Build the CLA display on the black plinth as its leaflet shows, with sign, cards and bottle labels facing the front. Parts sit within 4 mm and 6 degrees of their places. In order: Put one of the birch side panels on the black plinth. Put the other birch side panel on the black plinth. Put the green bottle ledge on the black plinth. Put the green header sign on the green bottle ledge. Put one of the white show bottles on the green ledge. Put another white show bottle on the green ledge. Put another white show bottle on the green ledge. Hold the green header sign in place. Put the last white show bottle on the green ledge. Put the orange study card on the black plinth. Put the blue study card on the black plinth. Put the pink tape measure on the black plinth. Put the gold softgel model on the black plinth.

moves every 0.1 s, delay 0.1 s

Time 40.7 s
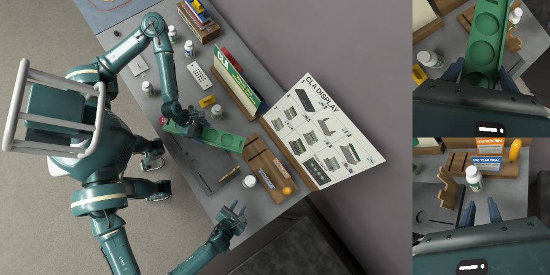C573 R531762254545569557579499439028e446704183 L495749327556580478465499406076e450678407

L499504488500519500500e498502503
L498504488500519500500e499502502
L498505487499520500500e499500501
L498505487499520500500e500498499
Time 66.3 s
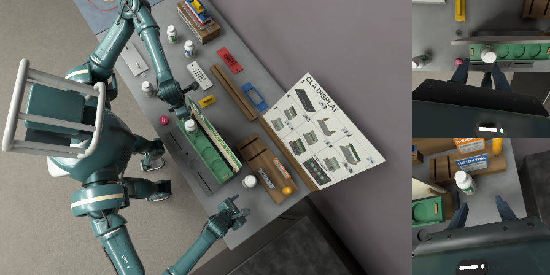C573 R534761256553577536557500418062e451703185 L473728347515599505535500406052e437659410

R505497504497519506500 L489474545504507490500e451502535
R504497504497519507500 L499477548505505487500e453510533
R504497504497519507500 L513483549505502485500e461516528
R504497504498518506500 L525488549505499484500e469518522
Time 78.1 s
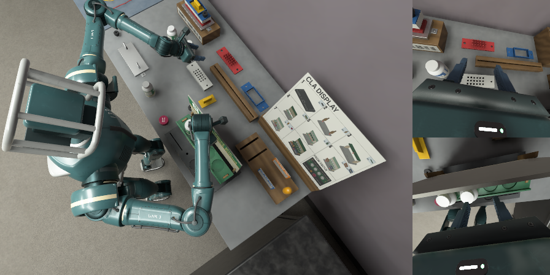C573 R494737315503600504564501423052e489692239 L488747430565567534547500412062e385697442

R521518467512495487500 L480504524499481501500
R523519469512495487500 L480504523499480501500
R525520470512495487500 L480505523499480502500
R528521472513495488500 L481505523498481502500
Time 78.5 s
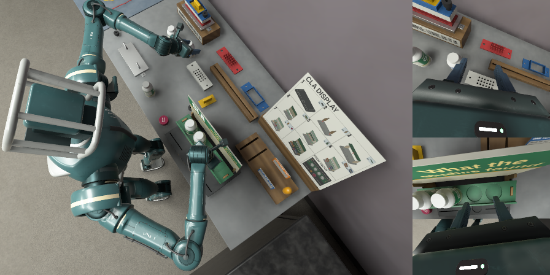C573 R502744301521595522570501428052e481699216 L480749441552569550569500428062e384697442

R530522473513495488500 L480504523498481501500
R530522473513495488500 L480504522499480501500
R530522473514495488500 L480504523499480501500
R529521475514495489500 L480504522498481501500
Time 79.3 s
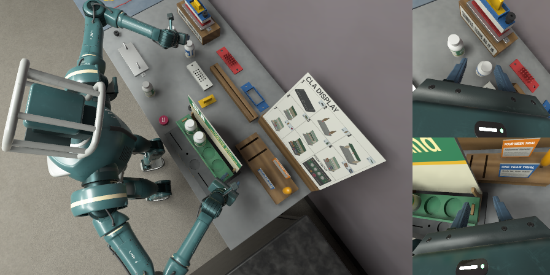C573 R525761280543571556579501439052e457709190 L464752460517573566597499476062e384698442

L480504521498481500500
L480505521498481500500
L481506520498482500500
L483509520499485500500
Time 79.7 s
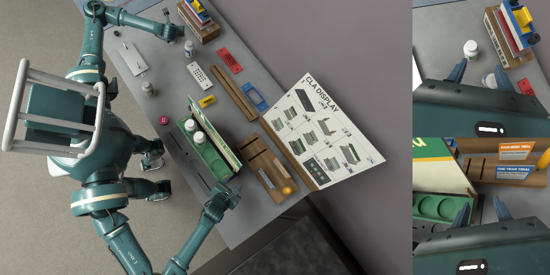C573 R527762278544568559580500440052e456710189 L456754468498575566600499503062e384698442

L487511518499489500500
L493511514
L497508508500498500500
L499504504
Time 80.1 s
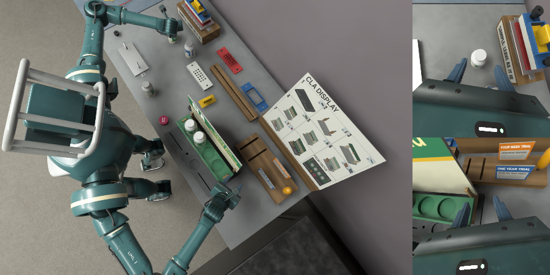C573 R526762278544568559580500440052e456710189 L451758476488576564598499520062e384698442

L500501501
hold
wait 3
R499500501
Re501496500
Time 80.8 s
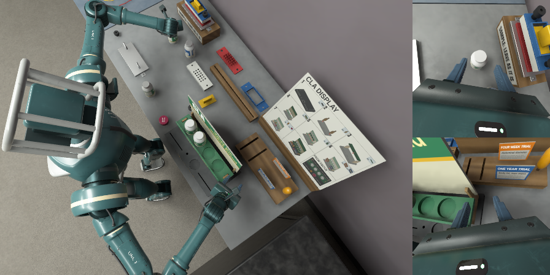C573 R526762278544568559580500440052e456710189 L450759477487576564598499520062e384698442

hold
R500500500
hold
L500501501
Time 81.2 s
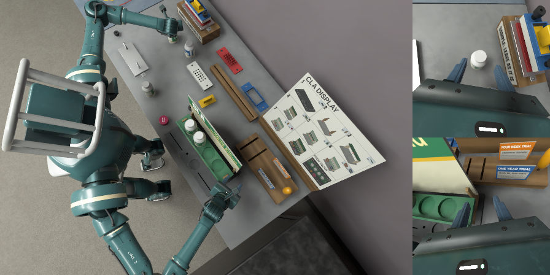C573 R526762279544568559580500440052e456709189 L450759477487576564598499520062e384698442

L498507506499500501500
L496514512
L495520517500501501500
L495523520
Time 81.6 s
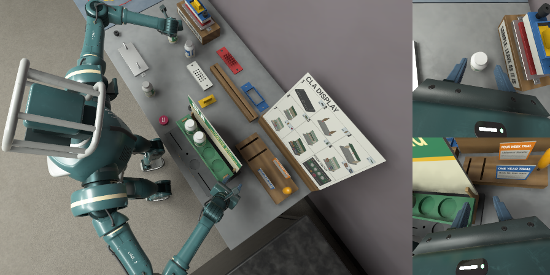C573 R526763279544568559580500440052e456709189 L449763480487576563598500520062e385699442

L496521518500500500500
L497516514
L499509507
hold
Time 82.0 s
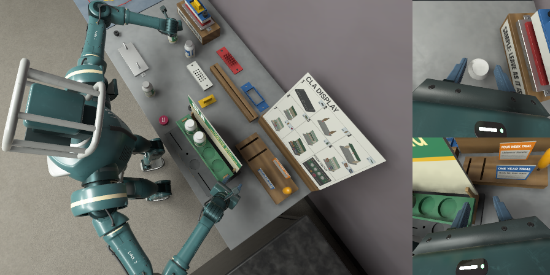C573 R526763279544568559580500440052e456709189 L448771487486576563598501520062e387699442

L500500500
L500500500500500500460
L500500500500500500460
L500500500500500500460
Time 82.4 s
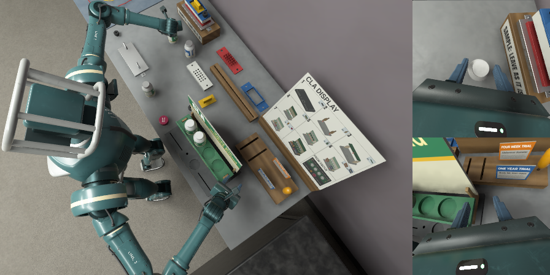C573 R526762279544568559580500440052e456709189 L448771487487576563598501520052e387700442

L500499500500500500460
L500499500500500500461
hold
L500500500
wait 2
L500490500500501500500
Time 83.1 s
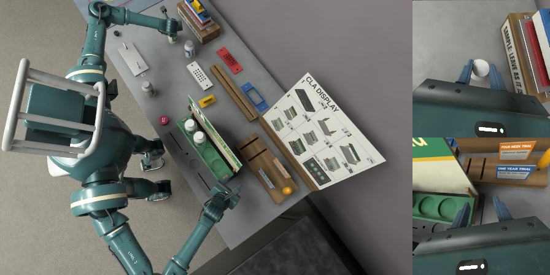C573 R526762279544568559580500440052e456709189 L448771487487576563598501520035e387700442

L500478499500502500500
L502463497500506500500
L505454493500510500500
L511451483499514500500
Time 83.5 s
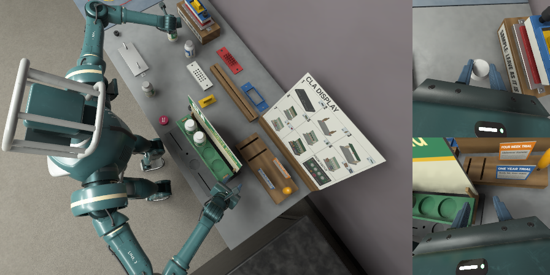C573 R526763279544568559580500440052e456709189 L448763487489576564599501516035e383699442

L517454473499515500500
L521459466500516500500
L522463462499515500500
L523465460499515501500
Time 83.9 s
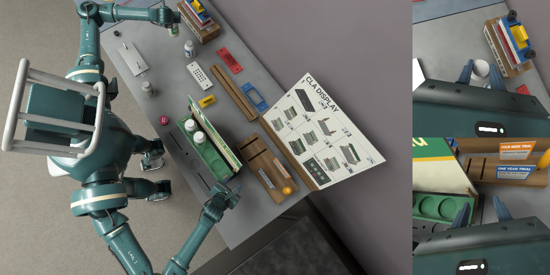C573 R526763279544568559580500440052e456709189 L454744477503577564600501495035e378699442

L524465459499515501500
L524466458499516500500
L524467458499515500500e516487500
L524467459499515500500e520483500
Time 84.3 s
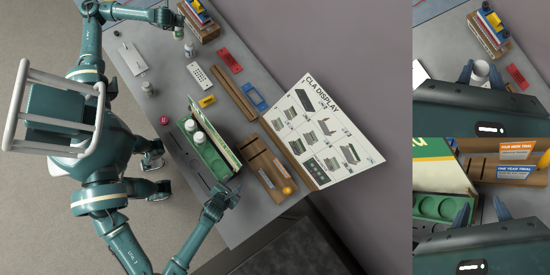C573 R526763279544568559580501440052e456709189 L464730460516578561596501473035e382696442

L524465459499515501500
L523466458498515501500
L523466458499515500500
L523467457499516500500
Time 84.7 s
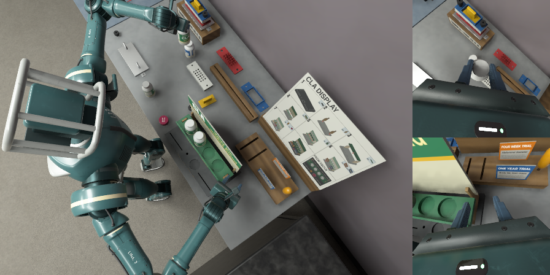C573 R526763279544568559580501440052e456709189 L473715442527579555588502453035e391689442

L522469455499516500500
L521472453499515500500e526476491
L518476451499514500500e526476489
L516480448499513501500e527476487
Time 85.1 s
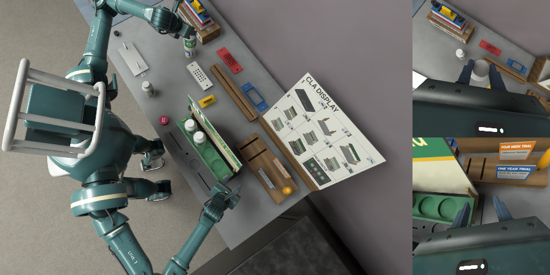C573 R526763279544568558580500440052e456709189 L482703423538580546576501435035e402680439

L514484445499513501500e528479486
L513488443500512500500e529480484
L510493443500512500500e527481483
L509495442500511500500
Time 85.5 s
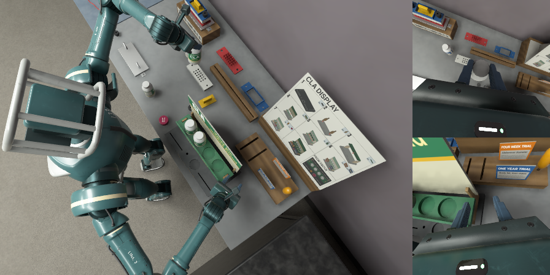C573 R526762279544568559580500440052e456709189 L488696401545581538563501422035e413671433

L508496443499511500500
L508497442499511500500
L508496442499511500500
L508496442500511500500e528483469
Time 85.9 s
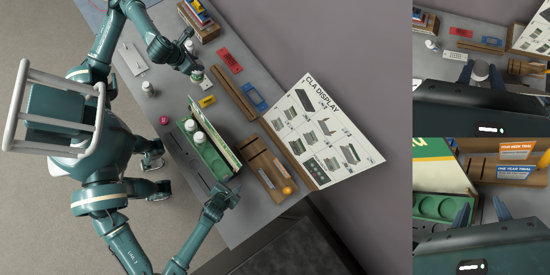C573 R526763279544568558580500440052e456709189 L491694377551581530550501413035e425664424

L508496442500511500500e526484467
L508496442500511500500e525486465
L508496442499511500500
L508496442499511500500
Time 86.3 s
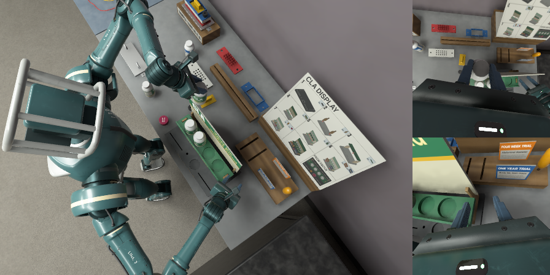C573 R526763279544568558580500440052e456709189 L494692352554581522536501407035e437658410

L507496442499511500500
L507496442500511500500
L508498442500511500500
L508504443499512500500
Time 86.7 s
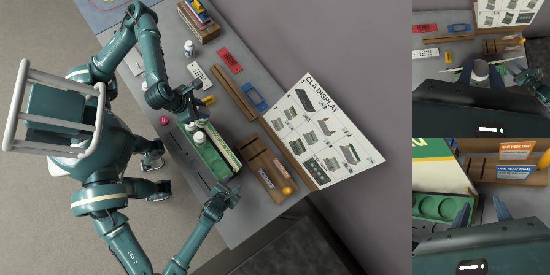C573 R526762279544568558580500440052e456709189 L497691328557581513521501402035e446655393

L507513446499514499500
L506530459499515498500
L504544476500515498500
L502553494500514498500e511522512
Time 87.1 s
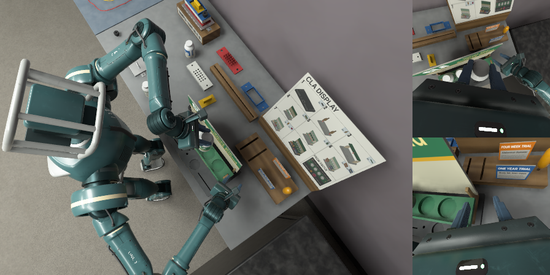C573 R526762278544568559580500440052e456709189 L499697306559581501502500400035e452657379

L501555506499512497500
L500556512499510498500
L499555513499509498500
L499549512500508498500
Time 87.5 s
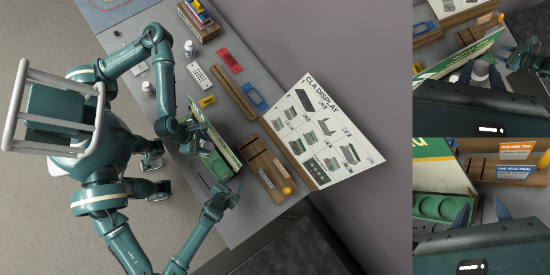C573 R526762279544568559580500440052e456709189 L500719306561579490484500401035e456667386

L498543510500507498500
L499530506500505499500
L500519503e501508504
L500508501
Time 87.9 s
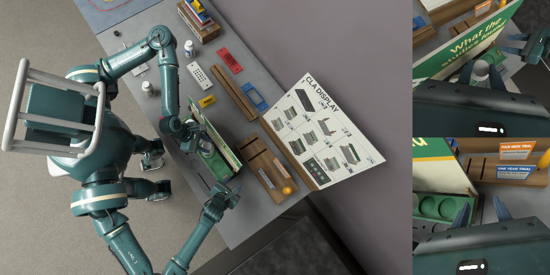C573 R526763279544568559580500440052e456709189 L499737310561577483474500403035e458678392

hold
hold
hold
L502506500
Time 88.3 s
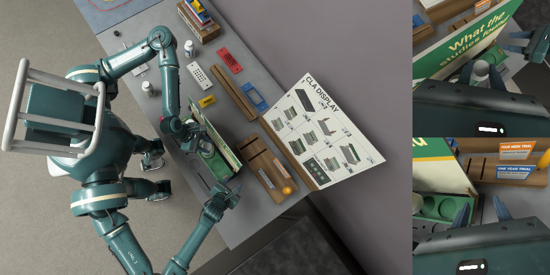C573 R526763279544568559580500440052e456709189 L499739310561577483474500404035e458678392

L504512500500499499500
L504516500
L502515500
L500513500
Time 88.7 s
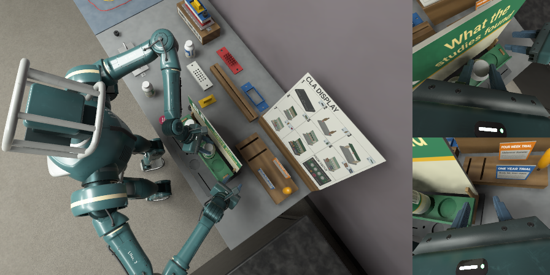C573 R526763279544568559580501440052e456709189 L501744310562577484474500403035e459681392

L500510500
L500506500
hold
hold
